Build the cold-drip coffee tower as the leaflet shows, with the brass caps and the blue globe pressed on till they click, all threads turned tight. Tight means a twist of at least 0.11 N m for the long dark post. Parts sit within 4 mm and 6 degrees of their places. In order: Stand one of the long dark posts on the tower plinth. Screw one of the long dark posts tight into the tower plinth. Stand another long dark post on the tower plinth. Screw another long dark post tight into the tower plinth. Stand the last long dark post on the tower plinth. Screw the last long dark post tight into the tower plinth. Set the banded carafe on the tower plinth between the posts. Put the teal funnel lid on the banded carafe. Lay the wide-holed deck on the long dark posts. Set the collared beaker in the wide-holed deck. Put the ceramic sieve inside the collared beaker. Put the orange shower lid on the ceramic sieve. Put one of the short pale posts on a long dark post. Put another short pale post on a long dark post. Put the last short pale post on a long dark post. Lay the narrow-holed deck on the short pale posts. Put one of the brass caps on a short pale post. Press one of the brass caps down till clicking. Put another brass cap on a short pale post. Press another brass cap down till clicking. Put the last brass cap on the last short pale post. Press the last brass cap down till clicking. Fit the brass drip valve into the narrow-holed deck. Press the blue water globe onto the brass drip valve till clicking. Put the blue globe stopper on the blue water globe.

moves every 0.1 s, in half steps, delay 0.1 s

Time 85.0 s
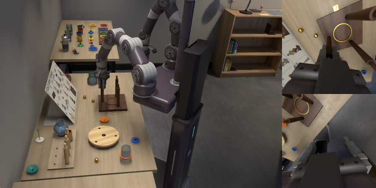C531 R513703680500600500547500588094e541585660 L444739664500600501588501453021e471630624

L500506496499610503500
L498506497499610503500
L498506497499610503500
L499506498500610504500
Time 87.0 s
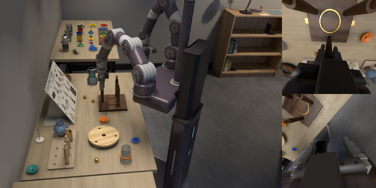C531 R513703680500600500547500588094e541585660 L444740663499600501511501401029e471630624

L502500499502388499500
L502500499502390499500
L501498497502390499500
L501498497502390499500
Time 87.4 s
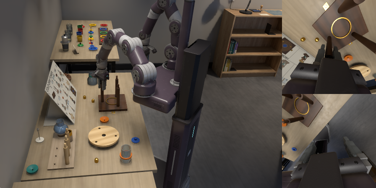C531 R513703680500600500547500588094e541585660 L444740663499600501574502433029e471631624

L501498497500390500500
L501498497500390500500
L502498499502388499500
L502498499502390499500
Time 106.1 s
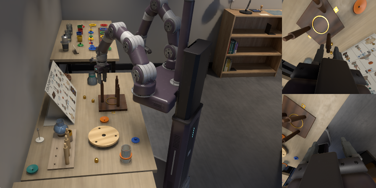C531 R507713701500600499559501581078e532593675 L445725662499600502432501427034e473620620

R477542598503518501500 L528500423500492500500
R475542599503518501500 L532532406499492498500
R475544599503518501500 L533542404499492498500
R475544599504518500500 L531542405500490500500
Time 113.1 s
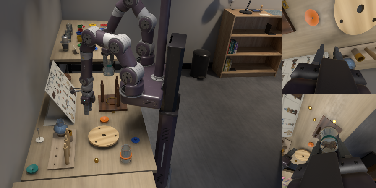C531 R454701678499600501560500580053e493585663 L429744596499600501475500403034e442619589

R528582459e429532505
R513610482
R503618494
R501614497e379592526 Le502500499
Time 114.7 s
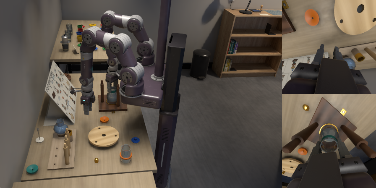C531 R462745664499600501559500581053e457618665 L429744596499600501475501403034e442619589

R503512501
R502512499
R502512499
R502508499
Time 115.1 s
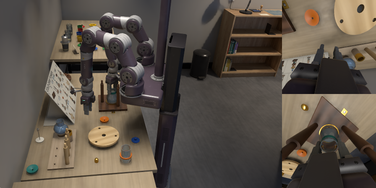C531 R462748664498600501559500581053e455622665 L429744596499600501475501403034e442619589

R502504499
R502502499
hold
hold
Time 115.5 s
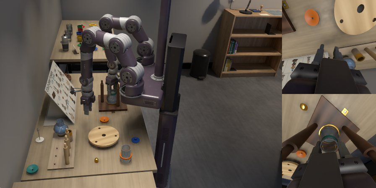C531 R462750664499600501559500581053e454623665 L429744596499600501475501403034e442619589

R502500499500502500515
hold
hold
hold
Re491502500 Le502500499
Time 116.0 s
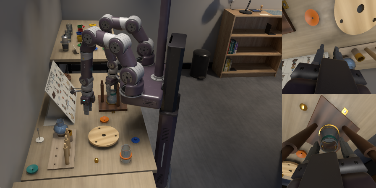C531 R462750664499600501560500580068e454624665 L429744596499600501475501403034e442619589

hold
hold
hold
hold
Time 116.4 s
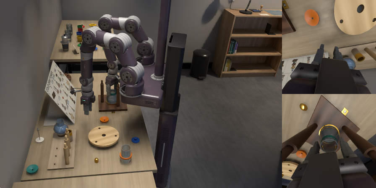C531 R462750664499600501560500580068e453624665 L429744596499600501475501403034e442619589

hold
R502496499
R502478499
R502454499
R502432499
R502416499500502500500
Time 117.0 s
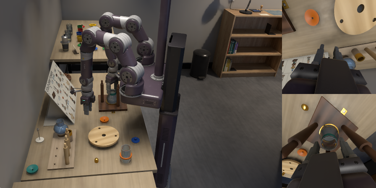C531 R462745664499600501560500580068e455619665 L429744596499600501475501403034e442619589

R498402501
R496396505502504499500
R491424505
R485458502497502499500
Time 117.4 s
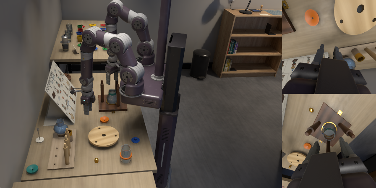C531 R461728664498600501561500579068e468598663 L429744596499600501475501403034e442619589

R483474503e523480501
R487472510502502499500e529482498
R490472510e528484496 Le495498503
R490472510e523486496
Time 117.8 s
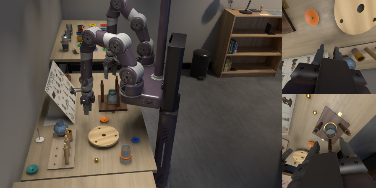C531 R458717666498600500562501578068e473591663 L429745596499600501475501403034e443619589

R481474511 L498496497500498500500
R449482524500502500500 L485484485500482500500
R419496539500504500500 L469472469499462498500
R408520545500506500500 L448476449500436496500
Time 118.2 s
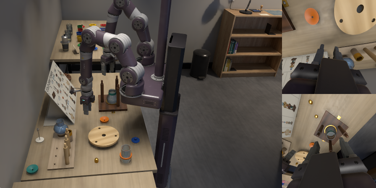C531 R451712669499600501563500578068e475589664 L427743595499600501480501402034e442618588

R412546544501506502500 L431488431500414496500
R423568538501504502500 L427494422500402496500
R433582533501504502500 L426496417500400496500
R451590523501504502500 L428498416500400496500
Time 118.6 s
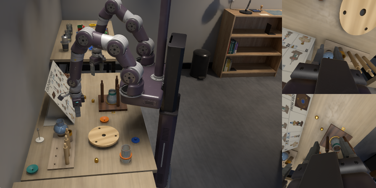C531 R434719677499600501566500575068e461601670 L415740584502600502530501405034e436617575

R468592516501504502500 L430500415501400497500
R484578509502504503500 L433504416503400498500
R497556502 L433506414503398498500
R500528500 L437508412502400499500
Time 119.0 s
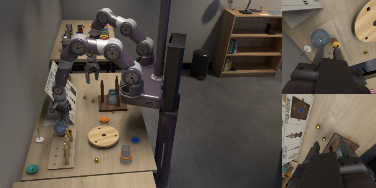C531 R424740682500600501568499573068e449618675 L398740563502600507592500460034e430621560

L439512408503400501500
L445516405504400503500
L450520402502400503540
L456524401502400503540
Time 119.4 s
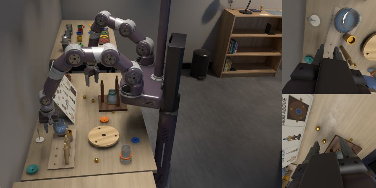C531 R423744682499600502568500573068e448621675 L384742543497599510594499533034e426629546

L461530398503400505525
L466532398501400506500
L468534398498400505500
L470538402498404505500
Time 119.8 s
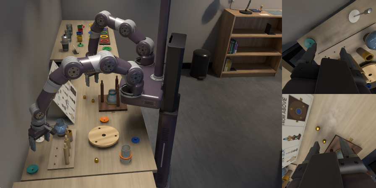C531 R423744682498600502568500573068e448621675 L375749521488599507546499589080e426640534

R503500501 L475544413498416505500
L484546443497446504500
L492540470497476504500
L499522489
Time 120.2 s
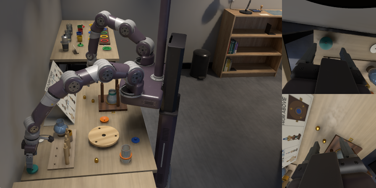C531 R424744682498600502568500573068e448621675 L370758503484599499489499599080e426654527

L502506499498498501500
hold
hold
hold
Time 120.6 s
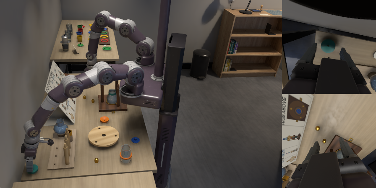C531 R424744682499600502568500573068e448621675 L370761501483599498485500599080e426658526

hold
R502498503
L502496503
hold
hold
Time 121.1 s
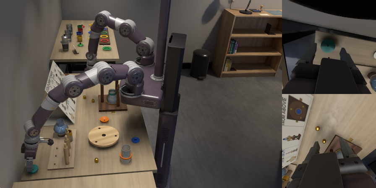C531 R424744682499600502568500573068e448621675 L370761502483599498485500599080e426658526

hold
L502520499
L503540496
L503540496
L502526499499500503467
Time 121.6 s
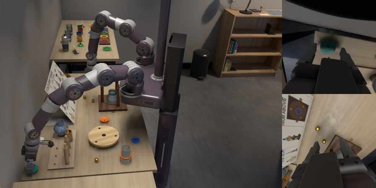C531 R424744682498600502568500573068e448621675 L369766501483599498485500599080e426663526

L503512501
L504502503
hold
hold
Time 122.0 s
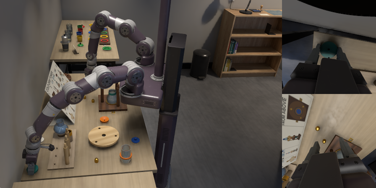C531 R424744682498600502568500573068e448621675 L370770501482598497485500599056e426667526

hold
L512468500500498500500
L526436501500496500500
L548414500500494500500
L569408500501494497500
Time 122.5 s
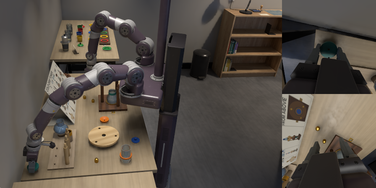C531 R423744682499600502568500573068e448621675 L372764501482598497484500599056e426657526

L578406500501492497500
L578408500501492497500
L578410500502492499500
L573416500502492499500
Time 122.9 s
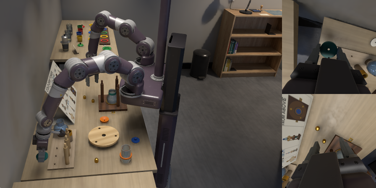C531 R424744682499600502568500573068e448621675 L387744501482598495478501598056e434632525

L560432501501494497500
L542452502501496497500
R501500502 L522474499
hold
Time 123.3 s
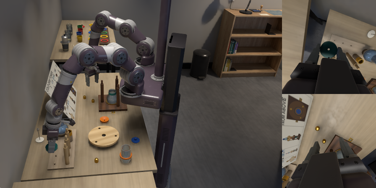C531 R424744682499600502568500573068e448621675 L399730501482598495474500597056e443616526

L503498501
hold
hold
B499496506
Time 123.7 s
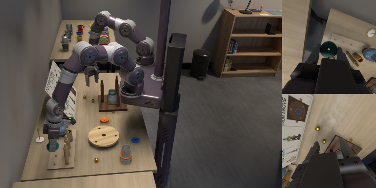C531 R423744682499600502568500573068e448621675 L400729500483598495474500596056e444616526

B497488517
B496479530
B494471541
B493464551
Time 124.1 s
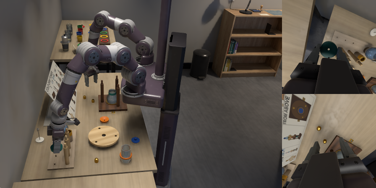C531 R422744682499600502566499575068e447621676 L405729499483598495470500595056e450615527

B492457560
B492452567
B492450571
B492448575
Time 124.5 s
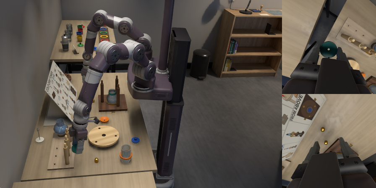C531 R417744681498600502553500585068e442621680 L430729498484598492455500589056e471615533

B491446577
B491447575
B491449572
B492452568
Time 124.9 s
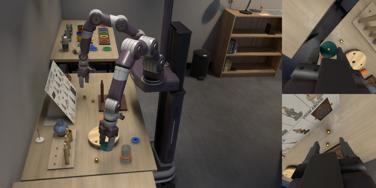C531 R410744678498600501529500596068e434621682 L469729504487598488434500575056e496616546

B493458560
B494463552
B494471542
B496479531
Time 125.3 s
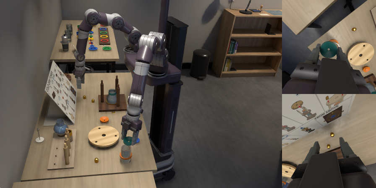C531 R404744674498600501511500599068e428621683 L495729515489598486421500561056e514616561

B497487519
hold
hold
L502498503 B500500500
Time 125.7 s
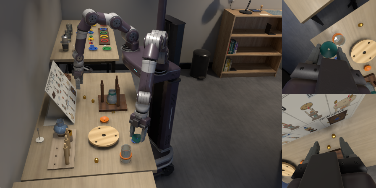C531 R403744673498600500504500600068e426621683 L503729519490598485417500556056e520616567

L493494533500496500500
L482488567500492500500
L476486596500488500500
L472484610500486500500
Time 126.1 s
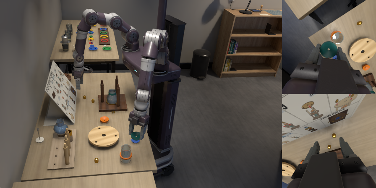C531 R403744672498600501504500600068e426621683 L502728526491598485415500553056e518612570

L469484613503486501500
L469486616503486501500
L469486616503486501500
L468484614500484500500
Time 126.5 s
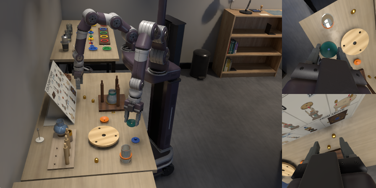C531 R403744672498600501504500600068e426621683 L495725550492598484410500544056e512604582

L469486616499484498500
L472488621502484499500e504496597
L471488620503486501500e493486570
L469490613503486501500e488482560
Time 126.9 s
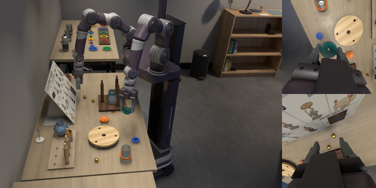C531 R403744673498600500504500600068e426621683 L488722575494598482406501533056e513603606

L469490613503486501500e485484554
L472488614503486501500e480482550
L472486614503484501500
L471486612503484501500
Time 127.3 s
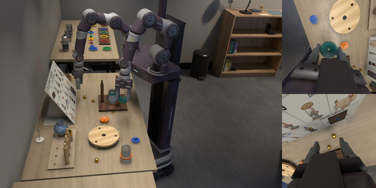C531 R403744672498600501504500600068e426621683 L482719596496598482403500524056e511600620

L469488613504486500500
L469486613504486500500
L469486613503484501500
L468486614503484501500
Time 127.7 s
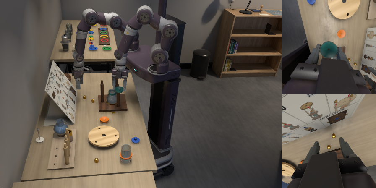C531 R403744673498600500504500600068e426621683 L474716624498598482401500511056e509599631

L468488614503486501500
L468494612503486501500
L471516608503484501500
L473540600503484501500
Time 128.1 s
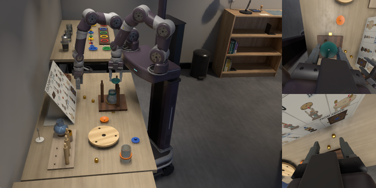C531 R403744673498600500504500600068e426621683 L467714649500598482400500500056e505601642

L481570573503486501500
L489590543503486501500
L496582518503488501500
L501560506503492501500
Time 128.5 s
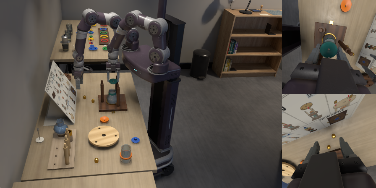C531 R403744673498600500504500600068e426621683 L463728665502598482401500489056e494614654

L503532501
hold
hold
hold
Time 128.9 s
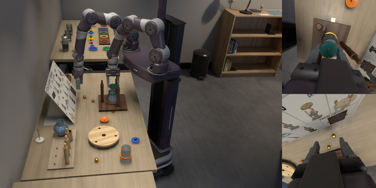C531 R403744673498600500504500600068e426621683 L463736666503599483401500485056e491620656

hold
hold
L503500496
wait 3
L497504499501500502500
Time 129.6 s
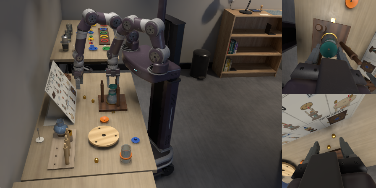C531 R403744673498600500504500600068e426621683 L463736665503599483401500485056e491620656

L494510497
L496516497
L499520498
L502520499
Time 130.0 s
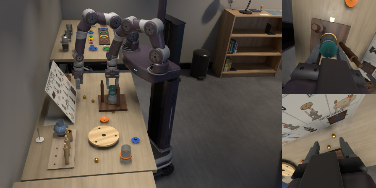C531 R403744673498600500504500600068e426621683 L461739665502599483401500485056e490622656

L503518501
L502518499
L503520498
L503512498
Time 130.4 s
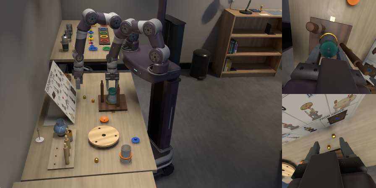C531 R403744673498600500504500600068e426621683 L461744665502599483401500485056e488626657

hold
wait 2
L502504499
R499496503500498500516 L502500499501500502512
R487484518500492500500
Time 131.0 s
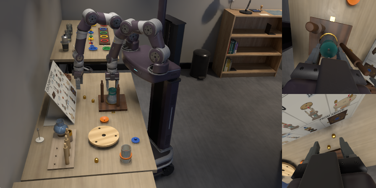C531 R403744673498600500504500600068e426621683 L461744665502599483401500485056e488626657

R474476540500482500500 L503494501
R456486566500468500500 L503470501
R441500583500458500500 L503444498
R437506592502454499500 L505418484500504500500
